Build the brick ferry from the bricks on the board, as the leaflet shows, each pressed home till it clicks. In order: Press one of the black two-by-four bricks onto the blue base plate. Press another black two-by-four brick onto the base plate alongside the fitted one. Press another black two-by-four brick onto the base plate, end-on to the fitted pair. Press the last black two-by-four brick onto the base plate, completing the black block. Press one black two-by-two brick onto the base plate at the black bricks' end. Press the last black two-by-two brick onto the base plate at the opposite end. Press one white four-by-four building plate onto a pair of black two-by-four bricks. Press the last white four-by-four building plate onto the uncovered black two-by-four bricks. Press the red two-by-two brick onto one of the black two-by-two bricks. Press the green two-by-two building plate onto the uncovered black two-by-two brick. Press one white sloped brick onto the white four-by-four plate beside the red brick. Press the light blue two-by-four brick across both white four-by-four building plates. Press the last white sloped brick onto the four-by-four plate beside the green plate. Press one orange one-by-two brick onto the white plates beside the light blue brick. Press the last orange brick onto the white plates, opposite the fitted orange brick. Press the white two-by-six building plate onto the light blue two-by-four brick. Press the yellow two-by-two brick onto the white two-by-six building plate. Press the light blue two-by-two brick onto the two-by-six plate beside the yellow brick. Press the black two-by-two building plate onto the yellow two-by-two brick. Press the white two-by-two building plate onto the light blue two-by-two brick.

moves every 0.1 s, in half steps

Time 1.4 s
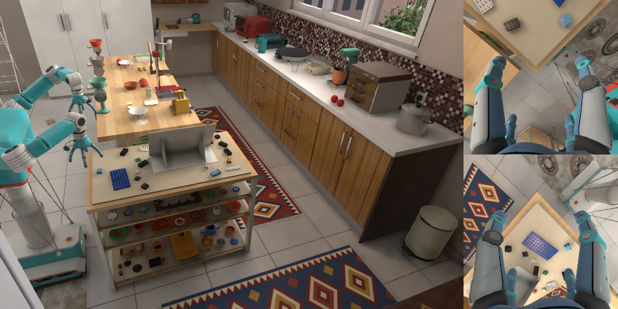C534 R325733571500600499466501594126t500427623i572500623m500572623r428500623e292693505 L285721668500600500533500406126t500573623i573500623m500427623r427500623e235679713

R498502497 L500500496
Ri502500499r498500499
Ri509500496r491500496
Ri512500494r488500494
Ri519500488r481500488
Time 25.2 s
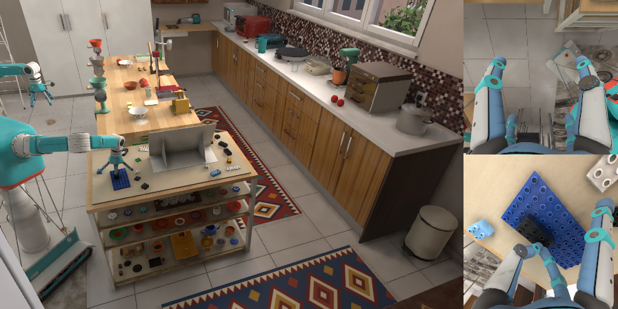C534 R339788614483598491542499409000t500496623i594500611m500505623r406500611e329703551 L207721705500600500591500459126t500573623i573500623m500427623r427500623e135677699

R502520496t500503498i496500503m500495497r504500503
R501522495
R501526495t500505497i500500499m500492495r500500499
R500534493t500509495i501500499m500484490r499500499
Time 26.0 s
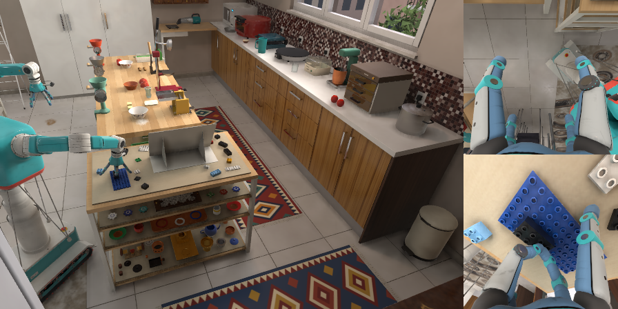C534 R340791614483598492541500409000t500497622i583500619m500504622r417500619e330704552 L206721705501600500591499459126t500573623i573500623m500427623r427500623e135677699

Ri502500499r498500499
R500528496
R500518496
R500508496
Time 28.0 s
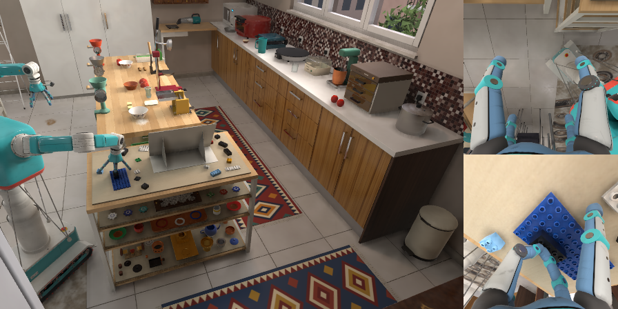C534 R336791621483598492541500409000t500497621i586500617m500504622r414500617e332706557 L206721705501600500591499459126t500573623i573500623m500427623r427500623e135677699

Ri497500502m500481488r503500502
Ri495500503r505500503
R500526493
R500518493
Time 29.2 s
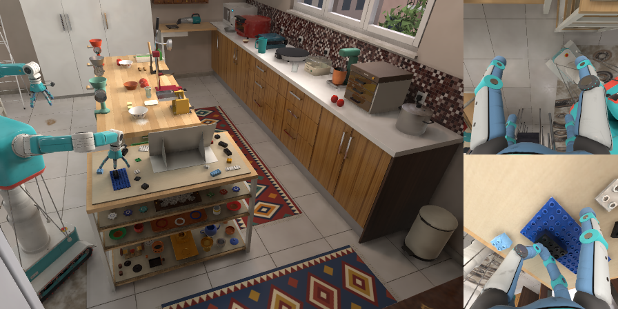C534 R336785625484598493536500407000t500497623i579500621m500504623r421500621e332705558 L207721705500600500591500458126t500573623i573500623m500427623r427500623e135677699

R492500578502524492500t500493500i514500491m500505499r486500491
R490502594502526492500t500490501i514500490m500510501r486500490
R489502604505526493500i510500492r490500492
R487504605502526492500i506500495r494500495e507532628
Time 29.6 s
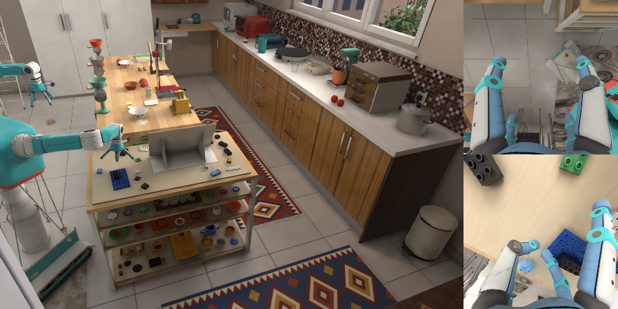C534 R334785645489599498518500402010t500488623i592500611m500511623r408500611e336710572 L207721705500600500591500459126t500573623i573500623m500427623r427500623e135677699

R488504602502526492500t500498500m500503500e498528635
R489502604502524492500
R489502597502524492500
R490502587501526490500
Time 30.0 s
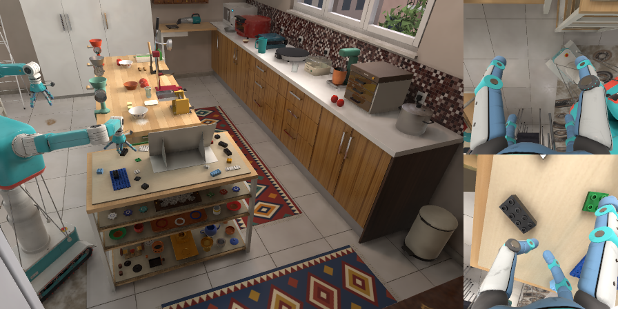C534 R332785668495600499500499400015t500486623i596500609m500514623r404500609e335714593 L207721705500600500591500459126t500573623i573500623m500427623r427500623e135677699

R492502565500522493500
R494502541501516495500
R498502520
R500502504501504497500
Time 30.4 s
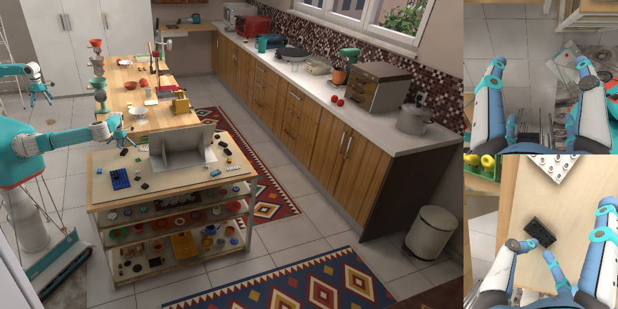C534 R331785680499600500488500401015t500486623i596500609m500514623r404500609e332716603 L207721705500600500591500459126t500573623i573500623m500427623r427500623e135677699

hold
hold
R504512495
R507522496
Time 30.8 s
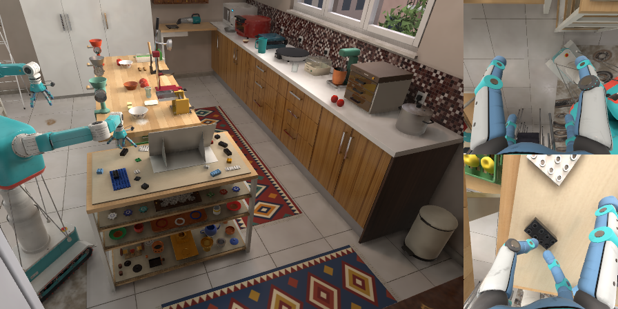C534 R331786680500600500487500401015t500486623i596500609m500514623r404500609e332716604 L207721705500600500591500458126t500573623i573500623m500427623r427500623e135677699

R507532496
R505532497
R502526496501500502500
R501518495
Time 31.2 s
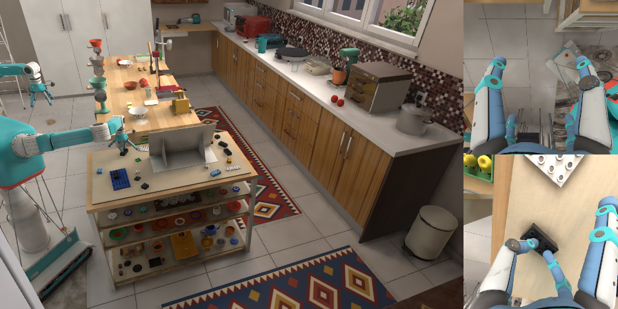C534 R332792680500600500487500401015t500486623i596500609m500514623r404500609e332719605 L207721705500600500591500459126t500573623i573500623m500427623r427500623e135677699

hold
hold
Rt500504500m500497500
Rt500505500m500496500
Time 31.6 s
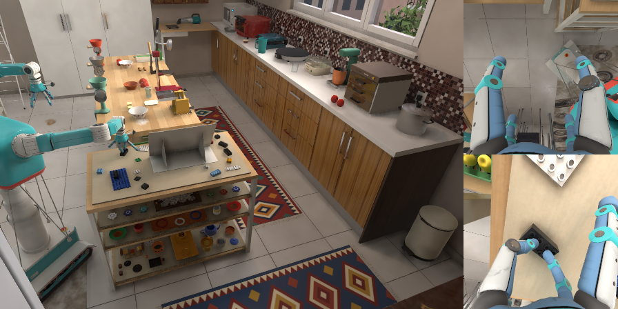C534 R332792680499600500487500401014t500487623i596500609m500514623r404500609e332719605 L207721705500600500591500459126t500573623i573500623m500427623r427500623e135677699

Rm500496500
Rt500503499m500496499
Rt500507496i496500503m500491495r504500503
Ri495500504m500490495r505500504
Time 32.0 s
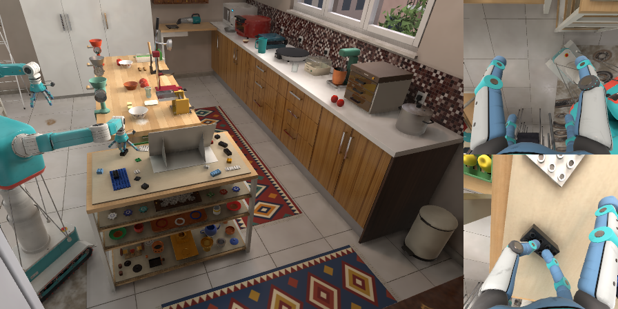C534 R332792680499600500487500401008t500490623i595500609m500511623r405500609e332719605 L207721705500600500591500459126t500573623i573500623m500427623r427500623e135677699

Ri495500504r505500504
Ri495500504m500492496r505500504
Ri495500504m500491496r505500504
Ri494500504r506500504
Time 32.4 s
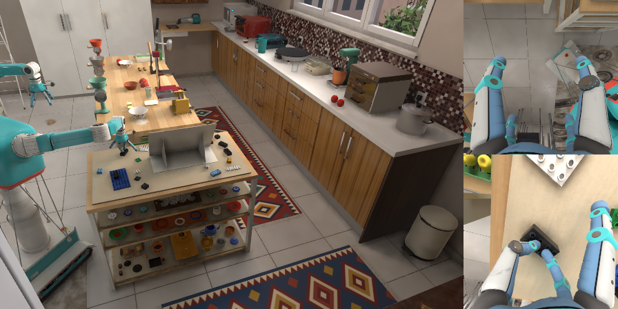C534 R332792680499600500487500401008t500490623i589500614m500511623r411500614e332719605 L207721705500600500591500459126t500573623i573500623m500427623r427500623e135677699

Ri494500504r506500504
Ri494500504r506500504 L504500495
R500498496i494500503r506500503 L514500496
R500490496 L529504497
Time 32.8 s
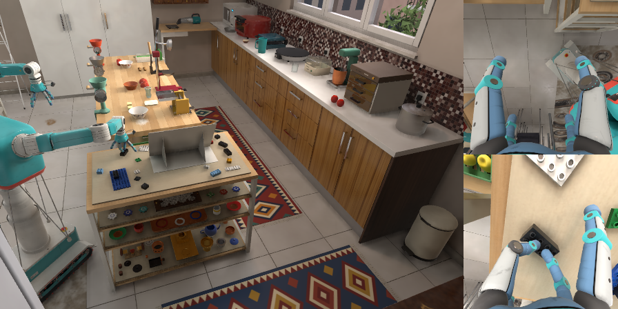C534 R332792680499600500487500401008t500490623i582500619m500511623r418500619e332719605 L208721705500600499591499459126t500573623i573500623m500427623r427500623e136677699

R494476494500506500500t500505498m500493497 L555518498
R484462493500514500500t500504498i501500499m500495497r499500499 L574534501
R466446490500524500500i504500498r496500498 L584552502501500502500
R453434486500530500500i505500498r495500498 L582562501
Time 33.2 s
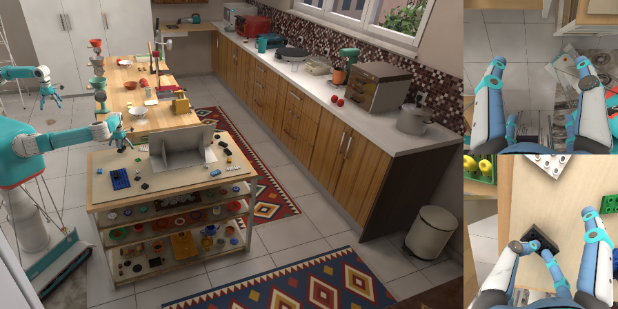C534 R328784679500600500477500403008t500490623i581500619m500511623r419500619e332715603 L222728706500600500591500459126t500573623i573500623m500427623r427500623e150681699

R440430484500534500500i504500498r496500498 L562552499
R433430481501534502500 L538532498
R428430479501534502500 L517516497
R429430481500534500500e478464538
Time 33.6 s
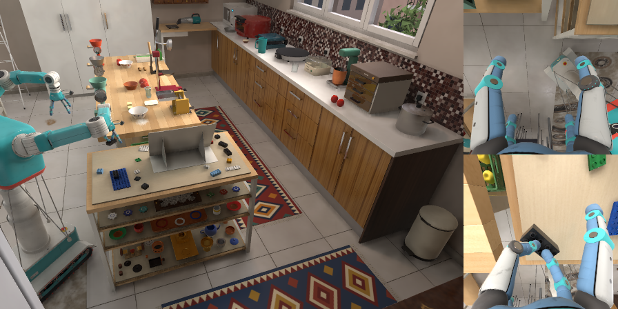C534 R314768676500600501453500412008t500490623i585500617m500511623r415500617e332707600 L231735707499600500591500459126t500573623i573500623m500427623r427500623e159685699

R435430484500534500500e477468544
R445432486500532500500i501500499r499500499e477474544
R462452487499524503500e479486544
R478472490499516503500e481492543
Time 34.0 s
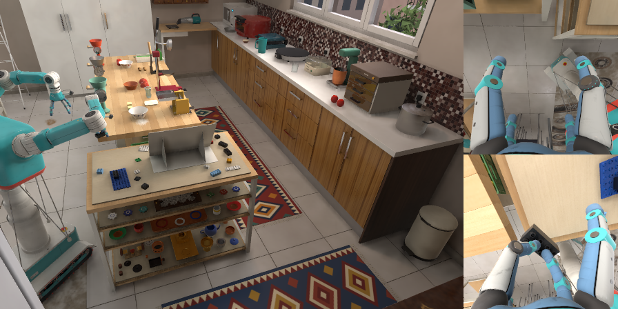C534 R302755674500600501435501424008t500490623i585500616m500511623r415500616e330699601 L231736707500600500591500459126t500573623i573500623m500427623r427500623e159685699

R490488494
R497498495500502500500
hold
R502502496
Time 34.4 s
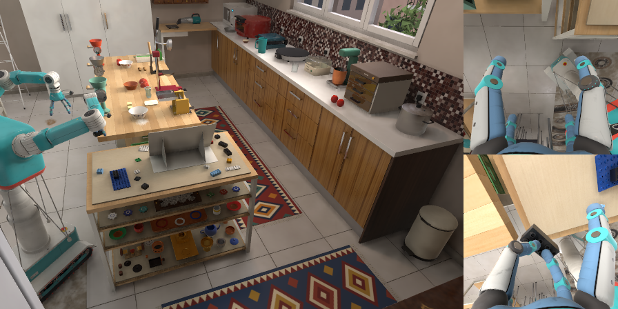C534 R300753674500600500432500427008t500490623i586500616m500511623r414500616e329698601 L231735707500600500591500459126t500573623i573500623m500427623r427500623e159685699

hold
hold
L502502492
hold
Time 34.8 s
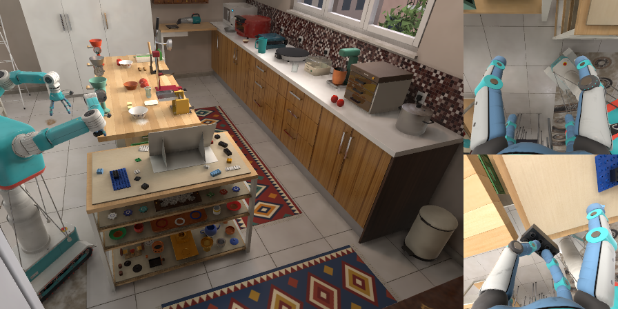C534 R301753674500600500432500427008t500490623i586500616m500511623r414500616e329698601 L231735707500600500591500459126t500573623i573500623m500427623r427500623e159685699

L502502492
hold
hold
hold
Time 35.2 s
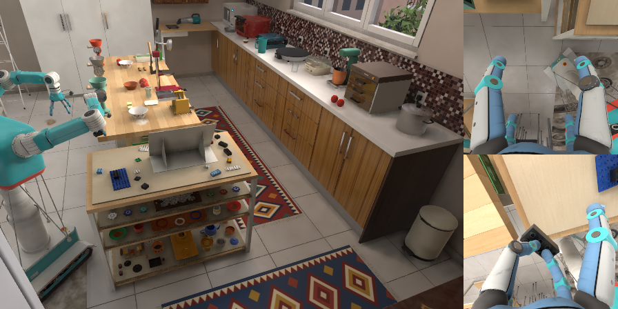C534 R301753674500600500432500427008t500490623i586500616m500511623r414500616e329698601 L231736706500600500591500459126t500573623i573500623m500427623r427500623e159685699

B499500501
B498500506
B495500514
B491500525
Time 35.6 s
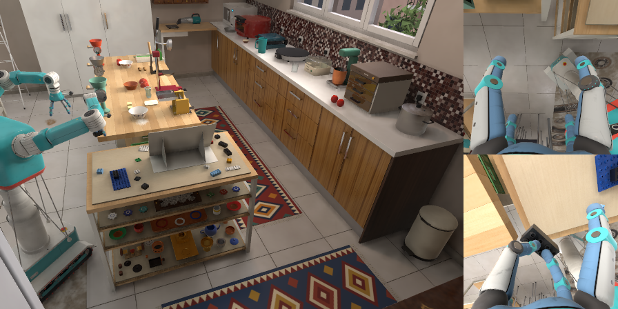C534 R300753674500600500433500426008t500490623i586500616m500511623r414500616e329698601 L231736706500600500591500459126t500573623i573500623m500427623r427500623e158685698

B487500537
R496500498 L496502498 B484500546
L499500494 B481501555
L499500494 B480500564
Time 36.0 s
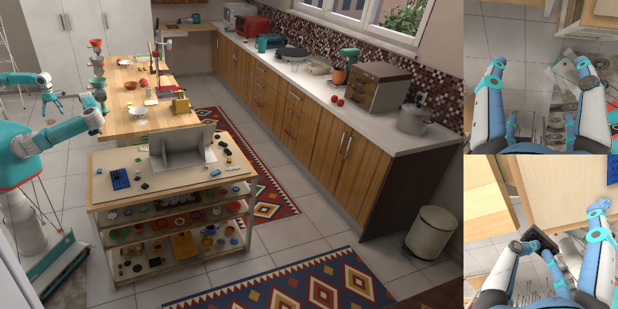C534 R290753677500600500439500421008t500490623i586500616m500511623r414500616e326698607 L219736703500600500594500467126t500573623i573500623m500427623r427500623e147685688

R501502497 B478500574
B476501579
L490510515 B474504575
R498516532 B473504591
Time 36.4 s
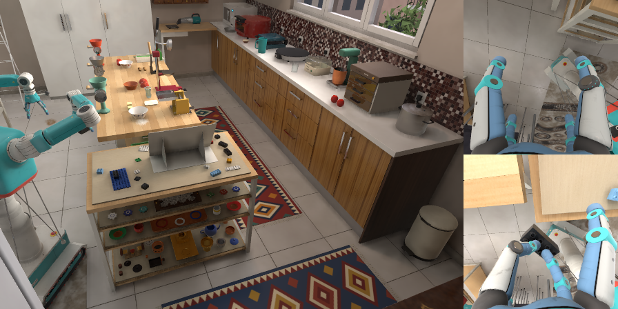C534 R272752680500600502453501412008t500490623i586500616m500511623r414500616e316699623 L197734693500600501599500483126t500573623i573500623m500427623r427500623e129687671

B471501599
B469503600
B467506602
B466508607
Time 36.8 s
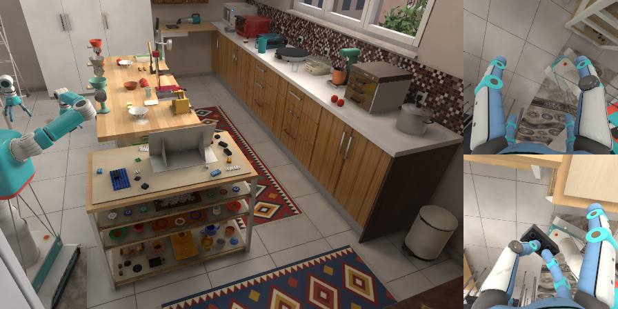C534 R249752686499600501473500404008t500490623i586500616m500511623r414500616e304700639 L173735683500600500600500505126t500573623i573500623m500427623r427500623e112688645

R498504501 L497504502500498500500 B465508614
B464511612
R499500498 B464514608
B464517608
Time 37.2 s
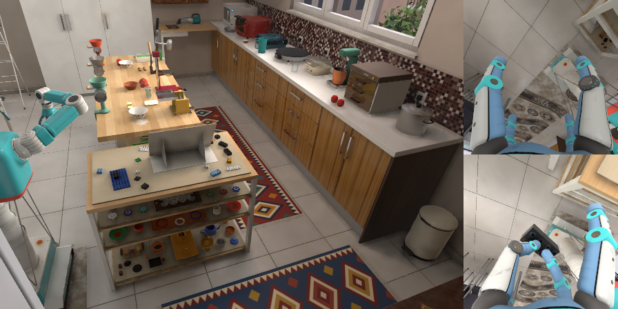C534 R222753685499600500498500400008t500490623i586500616m500511623r414500616e287700654 L149735663500600500595500530126t500573623i573500623m500427623r427500623e100688611

B465519607
B466521603
B468524600
B471527596
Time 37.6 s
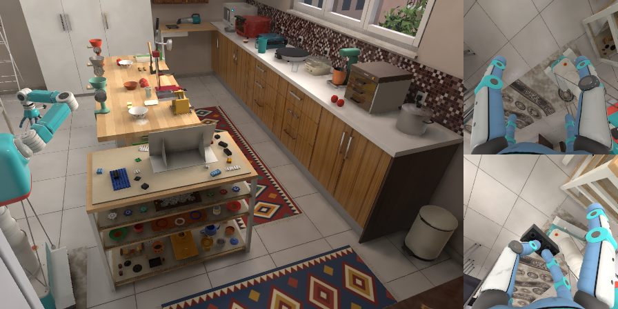C534 R199753678499600500521500402008t500490623i586500616m500511623r414500616e269700662 L133735640500600500586500551126t500573623i573500623m500427623r427500623e096688578

B475529591
L501502502 B478531587
B481532581
B485534574
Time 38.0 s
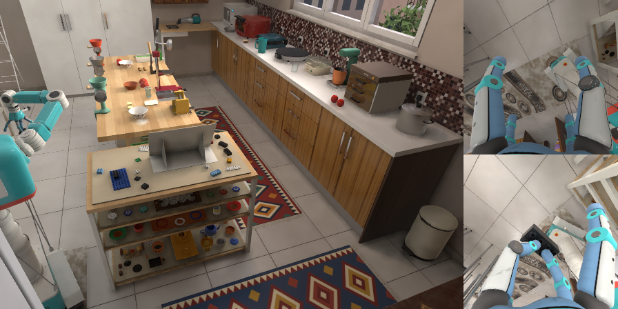C534 R182753669499600500537500407008t500490623i586500616m500511623r414500616e255700665 L124735620500600500576500565126t500573623i573500623m500427623r427500623e099688553

B489536567
R501502502 B491537561
R503502501 B494538554
B497539546
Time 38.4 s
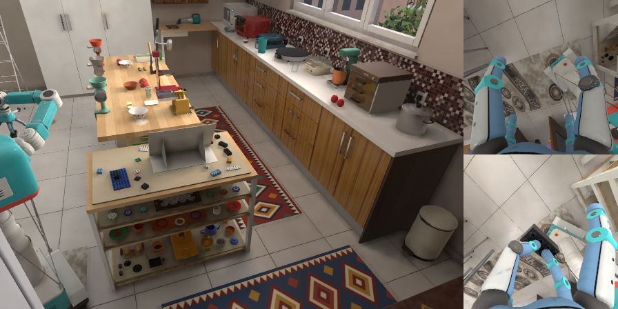C534 R172753663499600500547500412008t500490623i586500616m500511623r414500616e245700667 L119736608500600500568500573126t500573623i573500623m500427623r427500623e102688538

L500502500 B500541531
L499504503500502500500
R503502501 L503502501
hold
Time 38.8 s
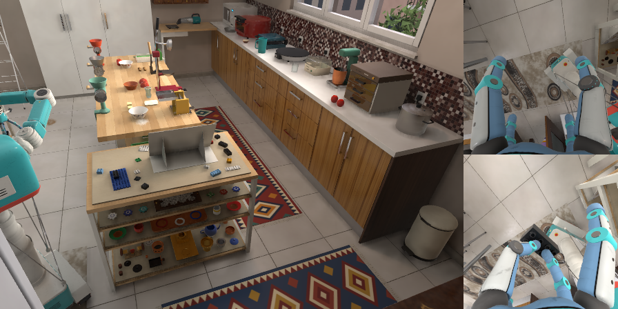C534 R164753661500600500553500415008t500490623i586500616m500511623r414500616e236700670 L114736603500600500564500577126t500573623i573500623m500427623r427500623e102688532

R506500499 L506500499
hold
hold
hold
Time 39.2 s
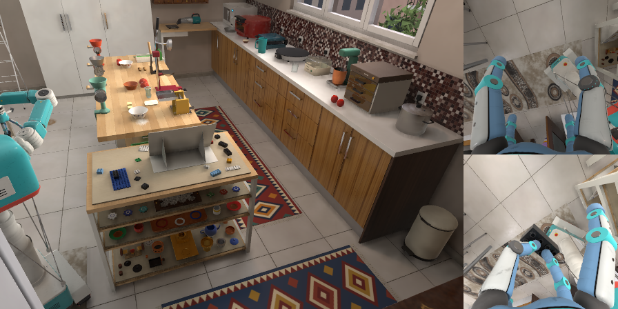C534 R166753662499600500552500415008t500490623i586500616m500511623r414500616e238700669 L116736604500600500565500576126t500573623i573500623m500427623r427500623e102688533

hold
hold
B500500500
B497500502
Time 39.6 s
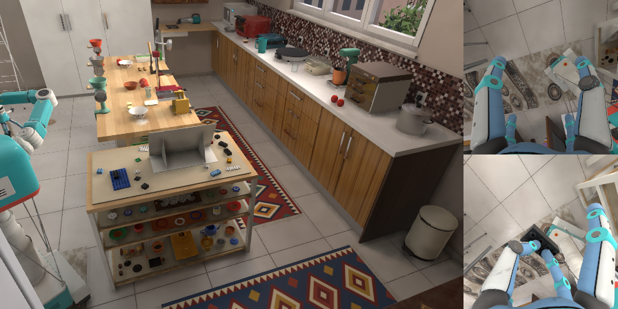C534 R166753662499600500552500414008t500490623i586500616m500511623r414500616e238700669 L116736604500600500565500576126t500573623i573500623m500427623r427500623e102688533

B492500505
B486500509
B480499523
R500500496 L500500496 B474498531
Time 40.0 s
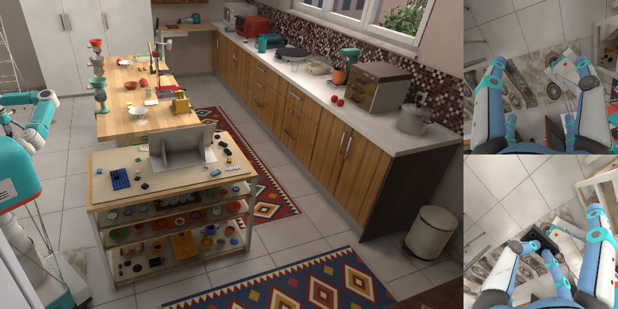C534 R170753657499600500552500415008t500490623i586500616m500511623r414500616e243700665 L121736599500600500565500576126t500573623i573500623m500427623r427500623e107688528

B467498536
B460499541
B455499545
L502500496 B450499551
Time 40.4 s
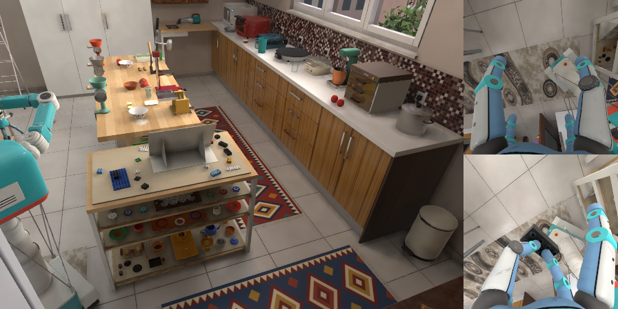C534 R175753644499600500558500419008t500490623i586500616m500511623r414500616e247700657 L129736583500600500559500581126t500573623i573500623m500427623r427500623e121688511

R499502498 B444499555
B440499560
L505500497 B437499564
B434499567
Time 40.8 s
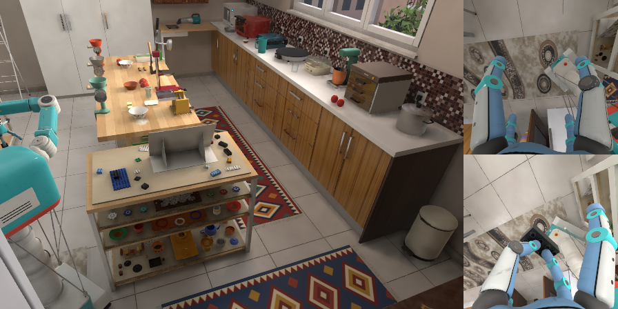C534 R184753625499600500566500425008t500490623i586500616m500511623r414500616e254700645 L146735559500600500550500586126t500573623i573500623m500427623r427500623e145688487

B430498571
B428498574
R501500497 B427499573
L500502500 B426499575
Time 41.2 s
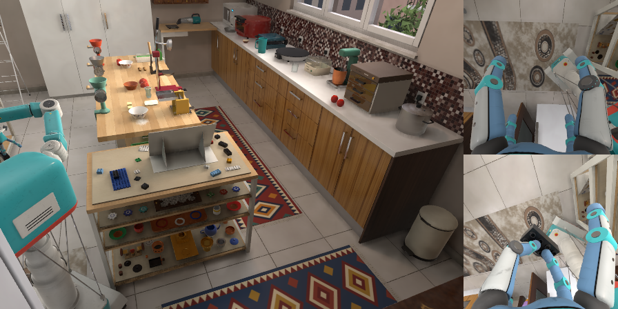C534 R197753603499600500576500435008t500490623i586500616m500511623r414500616e263700632 L167735532500600500538500592126t500573623i573500623m500427623r427500623e176688461

B425499578
B425498584
B425495585
R484504488 B426492570
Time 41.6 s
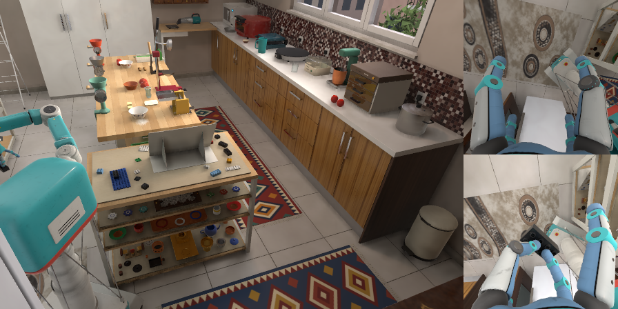C534 R209753575500600500585500448008t500490623i586500616m500511623r414500616e268699614 L191737501501600500523500597126t500573623i573500623m500427623r427500623e212689431

B432489567
B438491558
R474514494 B438491548
R473516502 L469518502 B437489540
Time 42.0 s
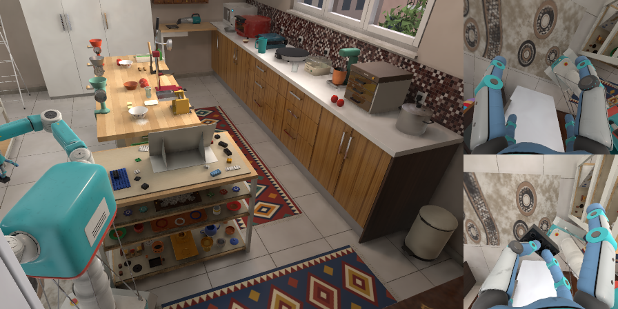C534 R223753551500600500594500465008t500490623i586500616m500511623r414500616e273700600 L218736475500600500504500600126t500573623i573500623m500427623r427500623e251690412

B443492528
L522480517 B448492525
R497502506 B452491523
R490504499 B460490510
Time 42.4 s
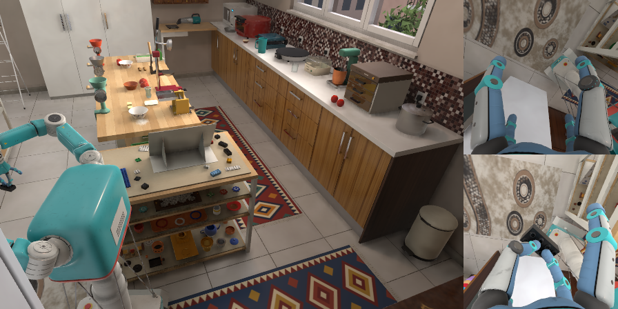C534 R239753539499600500597501474008t500490623i586500616m500511623r414500616e285700594 L242736463500600500495500600126t500573623i573500623m500427623r427500623e281689404

L500500512 B466489513
B477490515
B484492508
B489494496
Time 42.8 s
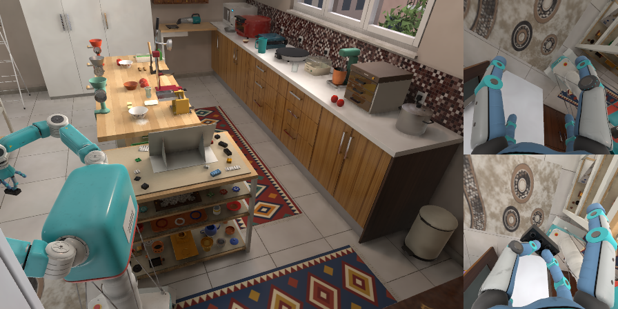C534 R247753534500600500598500480008t500490623i586500616m500511623r414500616e293699593 L255736458500600500489500599126t500573623i573500623m500427623r427500623e299687401

B495494493
hold
hold
hold
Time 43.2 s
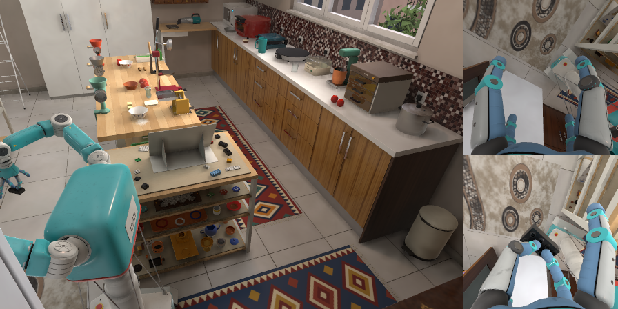C534 R250753536500600500598500478008t500490623i586500616m500511623r414500616e296699595 L257736460500600500490500599126t500573623i573500623m500427623r427500623e300687402

hold
hold
hold
hold
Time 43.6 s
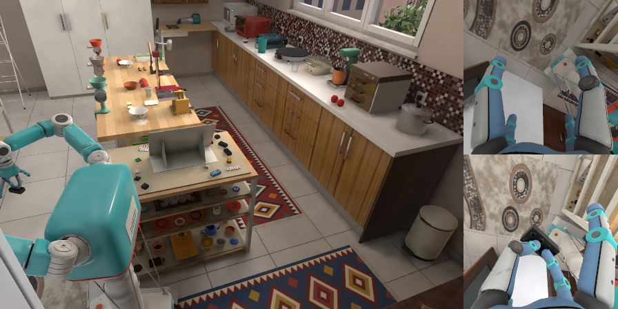C534 R251753537500600499598500478008t500490623i586500616m500511623r414500616e296699595 L257736461500600500490500600126t500573623i573500623m500427623r427500623e300687402

hold
B500500500
B497500500
B491500499
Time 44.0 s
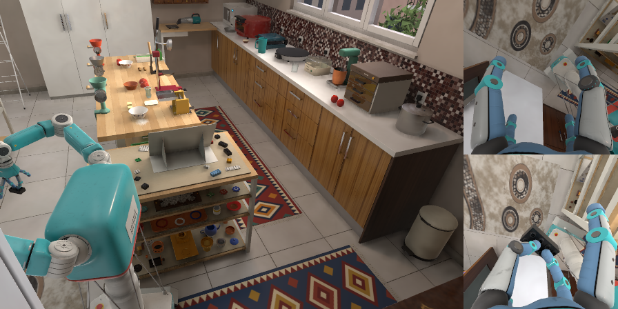C534 R251753537500600499598500478008t500490623i586500616m500511623r414500616e297699595 L258736461500600500490500600126t500573623i573500623m500427623r427500623e300687402

B482500497
B472501493
B464501488
B456502485
